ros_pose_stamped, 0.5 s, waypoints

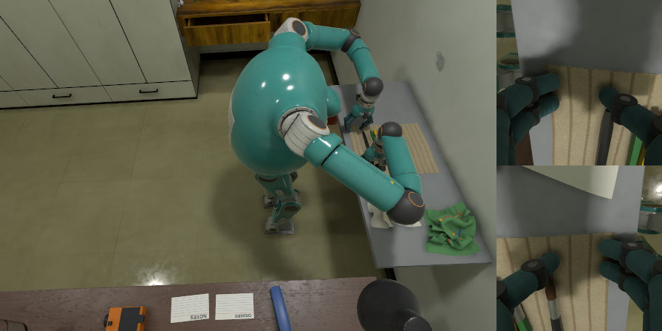R 327 -158 847, -1 0 -100, -100 0 1, 36, tips 0 -27 146, 12 26 146, -12 26 147. L 325 57 847, 0 -1 -100, 100 1 0, 36, tips 0 27 146, 12 -26 146, -12 -26 147. Base. Camera -124 -741 1840, -3 53 -85, 100 -2 -5
right_pose: {position: {x: 0.3267, y: -0.1584, z: 0.8471}, orientation: {x: 0.707, y: -0.707, z: -0.002, w: 0.003}}
right_gripper: {position: 0.0356}
right_thumb: {thumb_x: 0.0000, thumb_y: -0.0270, thumb_z: 0.1456}
right_index: {index_x: 0.0115, index_y: 0.0256, index_z: 0.1464}
right_middle: {middle_x: -0.0115, middle_y: 0.0259, middle_z: 0.1465}
left_pose: {position: {x: 0.3252, y: 0.0571, z: 0.8472}, orientation: {x: 0.704, y: 0.710, z: -0.006, w: 0.003}}
left_gripper: {position: 0.0358}
left_thumb: {thumb_x: 0.0000, thumb_y: 0.0271, thumb_z: 0.1456}
left_index: {index_x: 0.0115, index_y: -0.0256, index_z: 0.1464}
left_middle: {middle_x: -0.0115, middle_y: -0.0262, middle_z: 0.1468}
base: {forward: 0.0000, left: 0.0000, turn_left: 0.000}

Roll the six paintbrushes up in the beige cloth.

right_pose: {position: {x: 0.3266, y: -0.1583, z: 0.8448}, orientation: {x: 0.707, y: -0.707, z: -0.002, w: 0.003}}
right_gripper: {position: 0.0262}
right_thumb: {thumb_x: 0.0000, thumb_y: -0.0220, thumb_z: 0.1455}
right_index: {index_x: 0.0115, index_y: 0.0215, index_z: 0.1463}
right_middle: {middle_x: -0.0115, middle_y: 0.0207, middle_z: 0.1463}
left_pose: {position: {x: 0.3252, y: 0.0571, z: 0.8450}, orientation: {x: 0.704, y: 0.710, z: -0.007, w: 0.003}}
left_gripper: {position: 0.0255}
left_thumb: {thumb_x: 0.0000, thumb_y: 0.0220, thumb_z: 0.1455}
left_index: {index_x: 0.0115, index_y: -0.0216, index_z: 0.1462}
left_middle: {middle_x: -0.0115, middle_y: -0.0202, middle_z: 0.1466}
